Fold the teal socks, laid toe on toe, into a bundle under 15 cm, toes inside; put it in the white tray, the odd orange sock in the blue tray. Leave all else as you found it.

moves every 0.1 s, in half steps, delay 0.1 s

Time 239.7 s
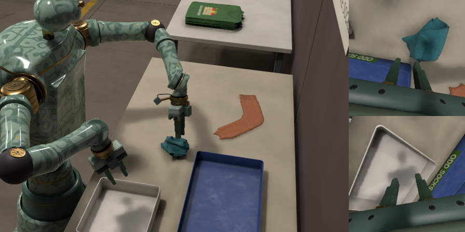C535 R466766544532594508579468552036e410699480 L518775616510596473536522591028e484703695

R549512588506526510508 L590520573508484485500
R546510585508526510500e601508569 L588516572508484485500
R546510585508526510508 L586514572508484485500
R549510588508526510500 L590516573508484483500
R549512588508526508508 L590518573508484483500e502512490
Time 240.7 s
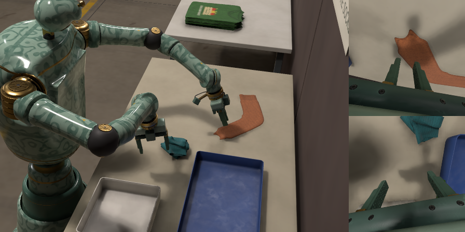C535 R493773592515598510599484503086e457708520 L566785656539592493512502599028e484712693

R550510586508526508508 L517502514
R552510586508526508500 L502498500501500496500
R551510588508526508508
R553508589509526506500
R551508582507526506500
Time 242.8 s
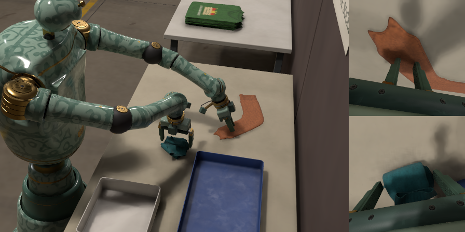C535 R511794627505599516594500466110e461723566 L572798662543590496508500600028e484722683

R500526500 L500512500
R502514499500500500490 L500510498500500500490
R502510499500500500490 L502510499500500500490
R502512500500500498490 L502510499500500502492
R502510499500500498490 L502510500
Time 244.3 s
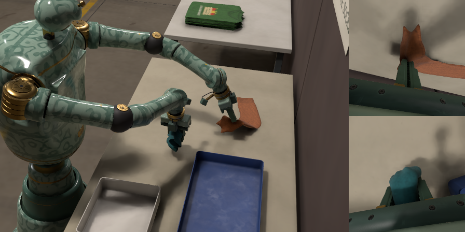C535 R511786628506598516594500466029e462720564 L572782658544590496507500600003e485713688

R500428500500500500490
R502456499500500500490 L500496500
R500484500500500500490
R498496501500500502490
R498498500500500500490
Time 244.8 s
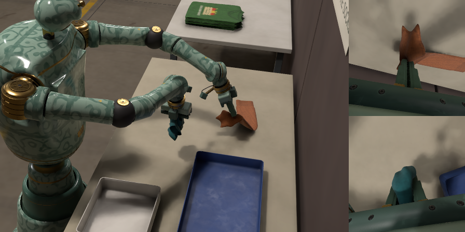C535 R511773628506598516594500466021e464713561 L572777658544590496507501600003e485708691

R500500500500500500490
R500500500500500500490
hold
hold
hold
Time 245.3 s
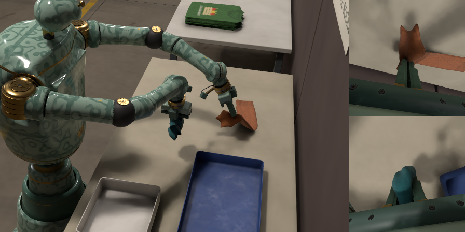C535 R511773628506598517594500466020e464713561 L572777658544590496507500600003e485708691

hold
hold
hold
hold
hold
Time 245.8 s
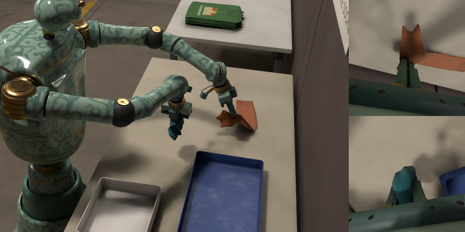C535 R511773628506598517594500466020e464713561 L572777658544590496507500600003e485708691

hold
hold
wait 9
R483486461500510498500 L495456485499504494500
R467472424503520497500 L491414467498508489500
R459468406505522497500 L487396458498510489500
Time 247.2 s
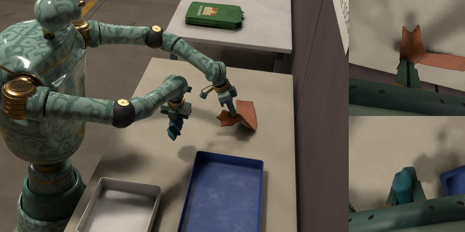C535 R510773625507598516593499463020e464712556 L572773657545589496508501600003e485706692

R459474406502522499500 L487398458498510489500
R460482408502524499500e473502395 L490398463496510489500e495448513
R460490408502526499500 L490400463496510489500e494448509
R457498404504526499500 L489398460498510489500
R457502404504526499500 L489398460499510487500
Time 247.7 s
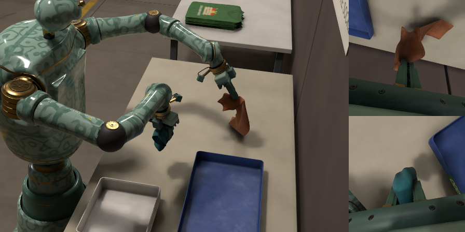C535 R500766600515597517583497445020e459712525 L569746646554583489518501598003e483692697

R459504406502528499500 L489400458497512487500
R458504408502526499500 L489402460497512487500
R459504406502526499500 L488402454497510487500
R459502404504526499500 L489406444497510487500
R457504404505528497500 L487412433497512487500e497460470
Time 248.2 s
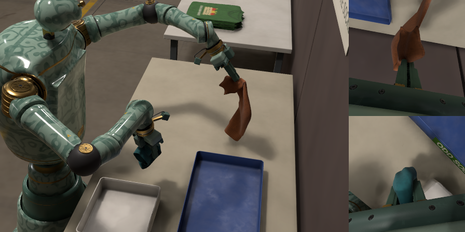C535 R489767574521596517568497427019e443713501 L566719634562576482527501596003e482682697

R457504404503528497500 L487424425497514487500
R459504406502526499500 L485438414496516489500
R460504406505526497500 L483456406497516493500
R460508406505528497500 L485474398497516493500
R462514409503528497500 L484488393496516493500
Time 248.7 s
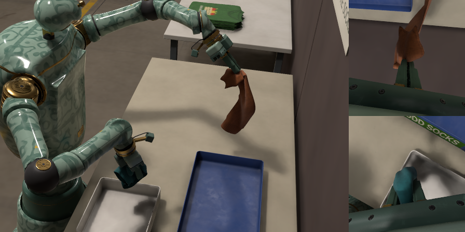C535 R478769548528595514549499413019e417713484 L563700613566569471540500592003e482674685

R467536422502522499500 L484502393496516493500e504502433
R473558440502516499500 L485516398497516495500
R484580465 L484542412501514502500
R493592488500504500500 L482570430508512510500
R498582500 L484590455511510515500
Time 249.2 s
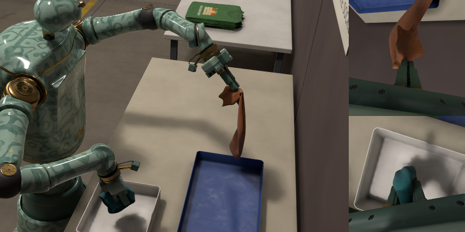C535 R471781529532594512534500406019e398713478 L558703585563567461552500585003e484677665

R499564504500500500523 L484602472512510517500
R500536502 L484606482512508519500
R500514500500502498538 L485606484512506517500
R498500500 L487604487509506512500e498546465
R498494501500500500527 L487604487506504508500
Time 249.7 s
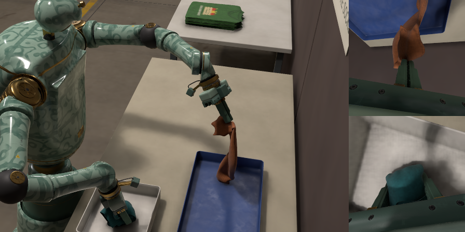C535 R471796529532594511534500406071e400718480 L554731576548580465559500581003e484690653

R500488502 L488602489
R500478502 L488604489
R500446500 L490602489
R502414500 L489602487
R500402500 L489602487
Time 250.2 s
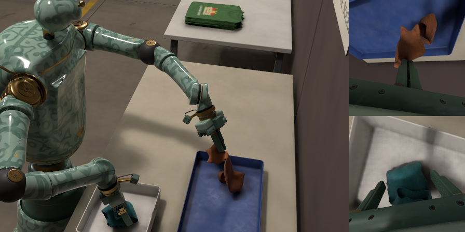C535 R471790529532594511534500406098e399716479 L552760572544583467560500580003e483704648

R500402500 L490600489
R502408500 L492594490
R501414502 L495584488
R500436500 L496560491498500500523
R498470500 L497524497
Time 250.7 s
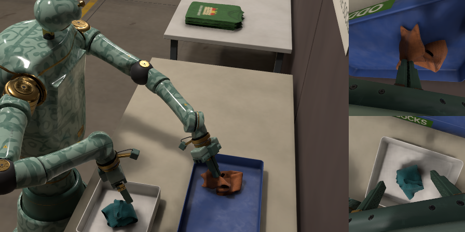C535 R471764529533594512534500406098e396707477 L549786569544583466561500579003e474721636

L500496500500498498533
L501482502
L495466503500500500500e535472543
L487446511e550452567
L479434520
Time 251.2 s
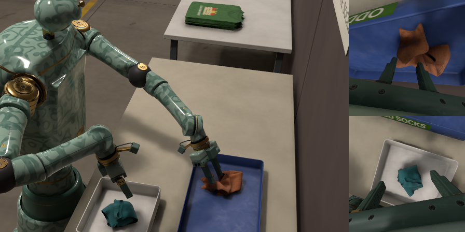C535 R470761529532594512534500406098e396706477 L549786569545583466560500580042e476720637

L475420521
L473412518
L475408519
L477416517e514440538
Re504494501 L485446511e506458520
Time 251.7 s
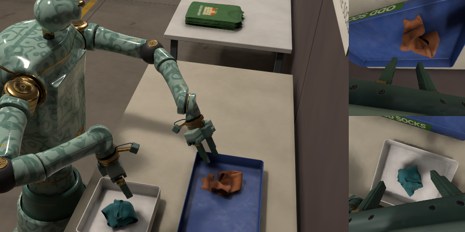C535 R470761529532594512534500406098e396706477 L543765573545582466560500580042e485704655

hold
hold
R500500500
L498498501
hold
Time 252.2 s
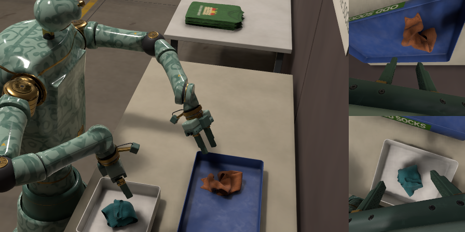C535 R471761529532594512534500406098e396706477 L541758575545583466560500580042e486698658

hold
hold
hold
hold
hold
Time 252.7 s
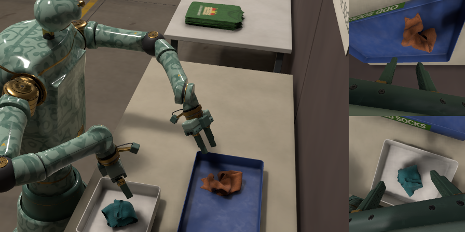C535 R471761529532594512534500406098e396706477 L541758575545583466560500580042e486698658

hold
hold
hold
hold
hold
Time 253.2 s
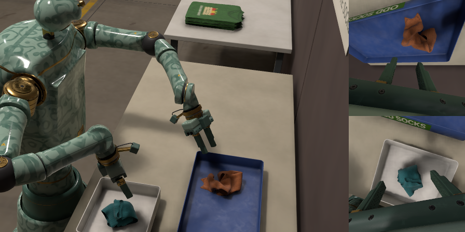C535 R471761529532594512534500406098e396706477 L541758575545583466560500580042e486698658

done
